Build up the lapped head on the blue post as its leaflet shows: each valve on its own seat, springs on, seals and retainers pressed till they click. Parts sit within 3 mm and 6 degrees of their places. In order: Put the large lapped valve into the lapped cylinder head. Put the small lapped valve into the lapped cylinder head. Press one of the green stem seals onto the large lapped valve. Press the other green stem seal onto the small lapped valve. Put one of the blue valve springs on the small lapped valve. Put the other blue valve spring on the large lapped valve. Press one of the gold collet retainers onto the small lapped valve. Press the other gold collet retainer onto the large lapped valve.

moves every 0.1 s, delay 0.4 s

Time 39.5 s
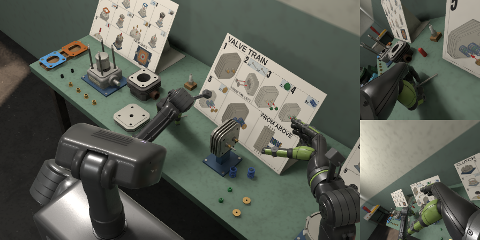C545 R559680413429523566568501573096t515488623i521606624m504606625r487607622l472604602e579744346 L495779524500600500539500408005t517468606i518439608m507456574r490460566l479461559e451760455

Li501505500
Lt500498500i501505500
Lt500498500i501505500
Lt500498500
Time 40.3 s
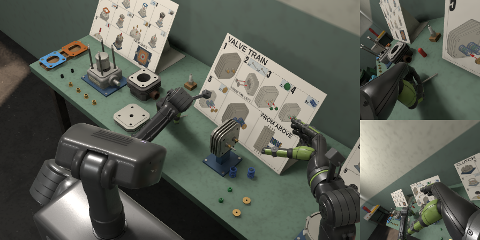C545 R559680413429523566568501573096t515488623i521606624m504606625r487607622l472604602e579744346 L495779524500600500537500407000t517463607i519447608m507456574r490460566l479461559e450760455

L499487499t501499498i501504498m500500498r500500498l500500498
L499485500t501499498i501504498m500500497r500500497l500500497
L499485500m500500497
L499490499m500500497r500500497l500499498
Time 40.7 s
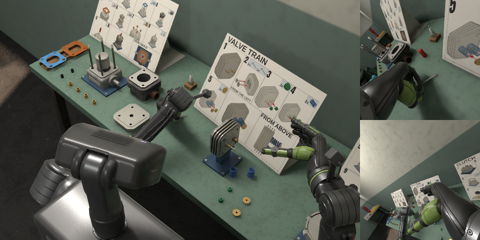C545 R560680413429523566568501573096t515488623i521606624m504606625r487607622l472604602e579744346 L495777524500600500537500407000t517460607i519448609m507456574r490460566l479461559e451759455

Lr500499498l500499498
Lm500500498r500499498
hold
Li500502499
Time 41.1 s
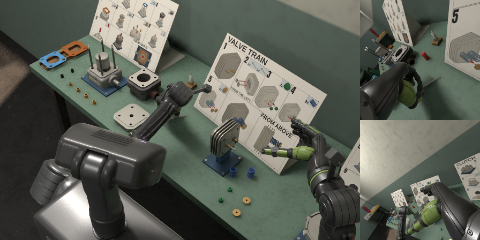C545 R559680413429523566568501573096t515488623i521606624m504606625r487607622l472604602e579744346 L495772524500600500537500407000t518461606i520449608m507456571r490460563l479461557e452757457

Lt500500499i499498499m500500501r500500501l500500501
Lt500505500i499492500m499500504r500500502l501501502
Lt500508501i498488500m499500505l500501504
Lt500508501m500501504r500500502l500501503
Li499494500m500500502r499500502
Lm500500501l500500501
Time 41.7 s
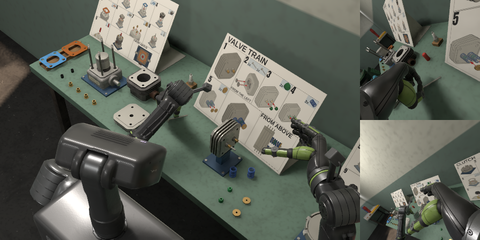C545 R559680413429523566568501573096t515488623i521606624m504606625r487607622l472604602e579744346 L495771524500600500537500407000t518461606i519449608m507456569r490459561l478460555e452757457

Lr500500502
L499500500
L498507501500499500500r500501501
L497514502500498500500
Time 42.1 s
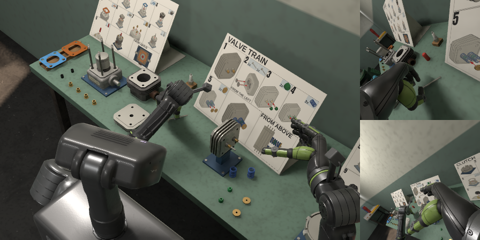C545 R559680413429523566568501573096t515488623i521606624m504606625r487607622l472604602e579744346 L495771524500600500537500407007t517469606i518437608m506457574r490459564l478461559e452757457

L498516501500498500500
L499514500
L499511500
L499509500
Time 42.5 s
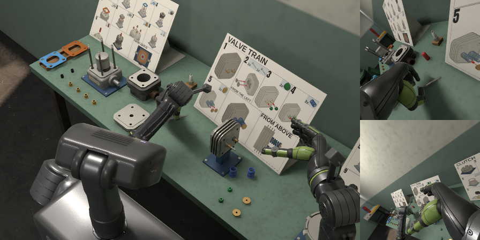C545 R559680413429523566568501573096t515488623i521606624m504606625r487607622l472604602e579744346 L495773525500600500538500408008t517470606i518436608m506456574r490460566l478461559e452757457

L499507500
L499506499
L499504499
hold
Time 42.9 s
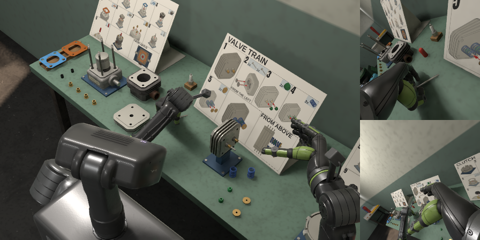C545 R560680413429523566568501573096t515488623i521606624m504606625r487607622l472604602e579744346 L494780525500600500540500408008t517470606i518436608m506456574r490460566l478461559e451759455

hold
L499496500
L499493500
L498494501
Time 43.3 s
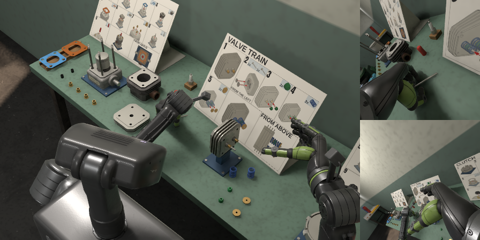C545 R559680413429523566568501573096t515488623i521606624m504606625r487607622l472604602e579744346 L494782525500600500540500408008t517470606i518436608m506456574r490460566l478461559e450760454

hold
L499498499
Lt500495500i500505500
hold
Li501505500
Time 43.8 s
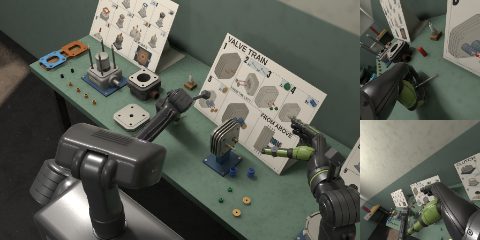C545 R560680413429523566568501573096t515488623i521606624m504606625r487607622l472604602e579744346 L494781525500600500539500408008t517470606i518436607m506456574r490460566l478461559e451760455

Li501505500
Lt500499500i501505500
Lt500499500i500505500
Lt500498500i500505500
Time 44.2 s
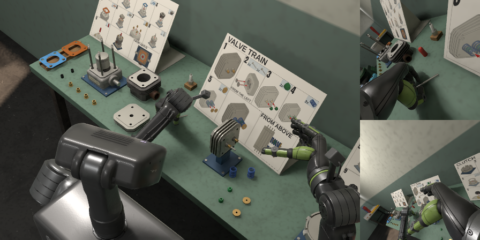C545 R559680413429523566568501573096t515488623i521606624m504606625r487607622l472604602e579744346 L494780525500600500540500408003t517466606i518440608m506456574r490460566l478461559e450760455

Lt500497500
Lt500497500i500501500
Lt500499499i500502499
Lt501498497i501504497m500500497r500500497l501499498
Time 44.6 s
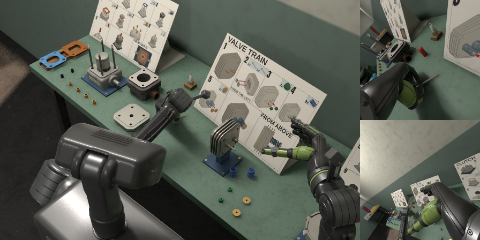C545 R559680413429523566568501573096t515488623i521606624m504606625r487607622l472604602e579744346 L494780525500600500540500408000t517464606i519445608m506456574r490460566l478461559e450760455

hold
L499499500t500496498i501505497m500500497r500500497l501500497
L499496500t500496499i501504498m500500497r500500497l500500498
L499492500m500500497l500500498e499496505
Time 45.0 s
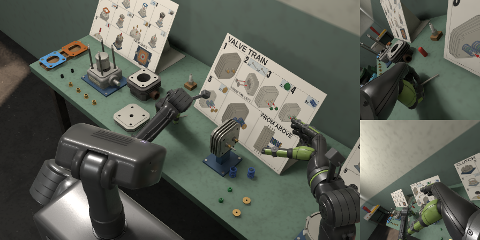C545 R559680413429523566568501573096t515488623i521606624m504606625r487607622l472604602e579744346 L494780525500600500540500408000t517463607i519447609m506457574r490460566l478461559e451760455

L499489499m500500497r500500497l500500498
L499487499
L499485499m500500497r500499498l501499498
L499485500
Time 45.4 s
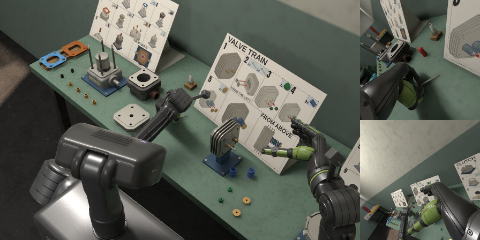C545 R559680413429523566568501573096t515488623i521606624m504606625r487607622l472604602e579744346 L494780525500600500540500408000t518463606i519448608m506456570r490460562l479460556e451760455

L499490500
Li500505497m500499499r500499499l500499499
hold
hold
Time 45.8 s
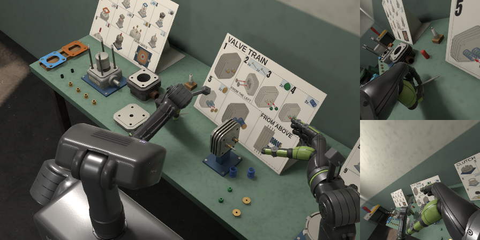C545 R559680413429523566568501573096t515488623i521606624m504606625r487607622l472604602e579744346 L494775525500600500539500408000t518463606i520448608m506456567r490460559l479460554e451758457

L500496499501501499500r500499499
L501492498502504499500
L502490496503508498500
L503490495505512498500
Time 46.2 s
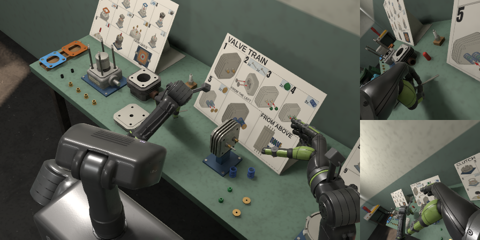C545 R559680413429523566568501573096t515488623i521606624m504606625r487607622l472604602e579744346 L494773525500600500539500408000t518463606i519448608m506456565r490459558l479459553e451757458

L505489494506515497500
L507489492507517497500
L508489490507517496500
L509490489507517496500
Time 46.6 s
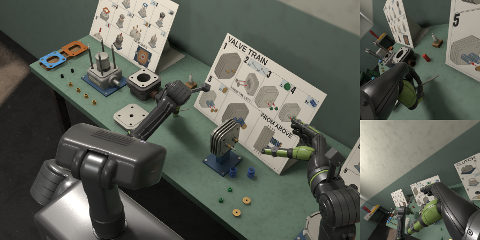C545 R560680413429523566568501573096t515488623i521606624m504606625r487607622l472604602e579744346 L494771525501600502536502407000t518463606i519448608m506455565r490458558l479458552e450758457

L509489489507517496500
L510490488507517496500
L511490488508517496500
L511491488508516497500
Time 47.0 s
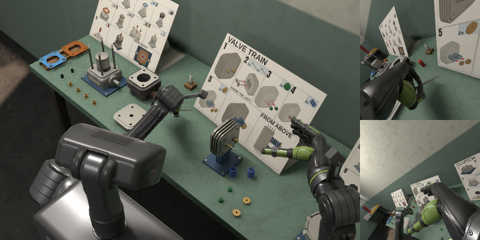C545 R559680413429523566568501573096t515488623i521606624m504606625r487607622l472604602e579744346 L498766522508599512511511401000t518463606i519448608m506455565r490458558l479458552e444762456

L511491487507517497500
L511491486507517496500e484502499
L511491486507517496500
L512491486507517496500
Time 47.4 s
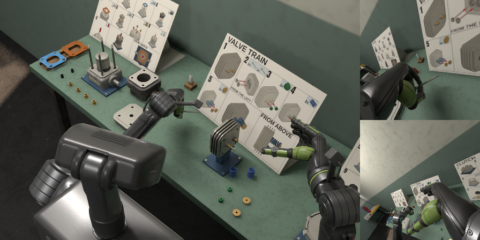C545 R559680413429523566568501573096t515488623i521606624m504606625r487607622l472604602e579744346 L503762518517596520487522403000t518463606i519448608m506455565r490458558l479458552e437765454

L512491487507517496500
L512491487507517496500
L511492487507516497500
L511493487506515497500
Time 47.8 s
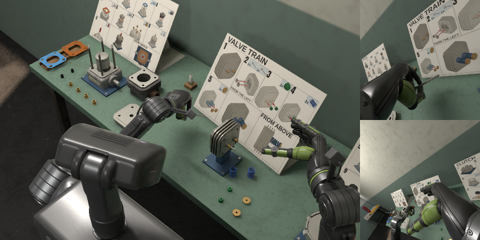C545 R559680413429523566568501573096t515488623i521606624m504606625r487607622l472604602e579744346 L508758512527593525465534412000t518463606i519448608m506455565r490458558l479458552e431766453

L508494490505512497500
L505495493504509498500
hold
L500498499
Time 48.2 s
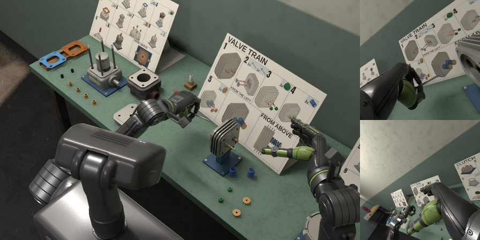C545 R559680413429523566568501573096t515488623i521606624m504606625r487607622l472604602e579744346 L514755508537589526449543426000t518463606i519448608m506455565r490458558l479458552e426767453

hold
L500499499500500499500
hold
hold
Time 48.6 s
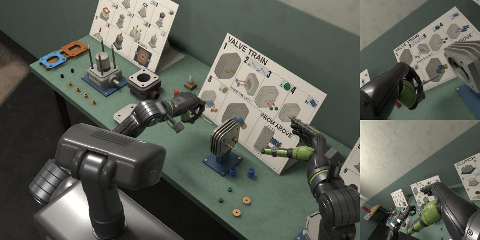C545 R559680413429523566568501573096t515488623i521606624m504606625r487607622l472604602e579744346 L517753504544586526439550438000t518463606i519448608m506455565r490458558l479458552e423766453

L506498493499503500500
L513498487498505499500
L516498484498504499500
L516499483499502499500
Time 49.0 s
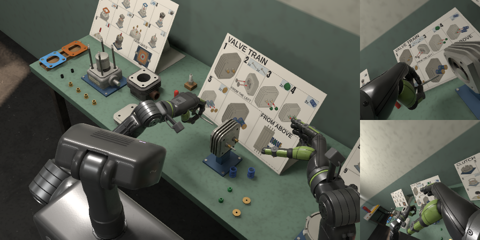C545 R559680413429523566568501573096t515488623i521606624m504606625r487607622l472604602e579744346 L517753504545586526440550438000t518463606i519448608m506455565r490458558l479458552e423766453

L515498484500501499500
L512499487
L509499490
L506499493
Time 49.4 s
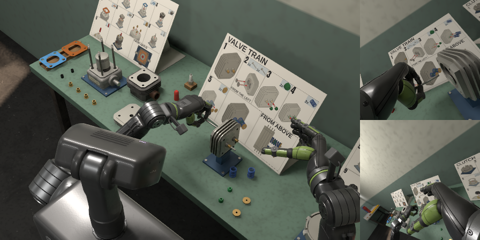C545 R559680413429523566568501573096t515488623i521606624m504606625r487607622l472604602e579744346 L523753499547586521437549440000t518463606i519448608m506455565r490458558l479458552e426766453

L505498494
L505499493
L507499492
L507498491
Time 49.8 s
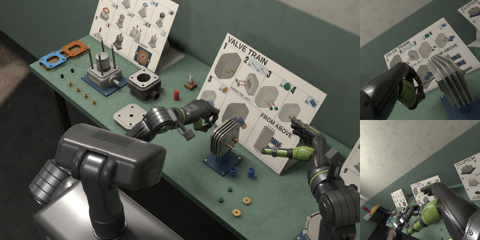C545 R560680413429523566568501573096t515488623i521606624m504606625r487607622l472604602e579744346 L528753494547585521437550440000t518463606i519448608m506455565r490458558l479458552e431768451

L505498494
hold
L499499499
hold
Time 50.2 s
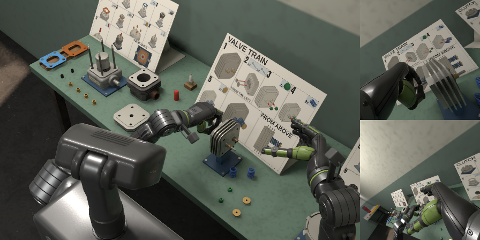C545 R559680413429523566568501573096t515488623i521606624m504606625r487607622l472604602e579744346 L531753491547585521437550440000t518463606i519448608m506455565r490458558l479458552e433768450

Lt500498499i501504498
Lt500499500i500501499
Lt500501500i500499500
Lt500503500i499496500
Lt500506500i499495500
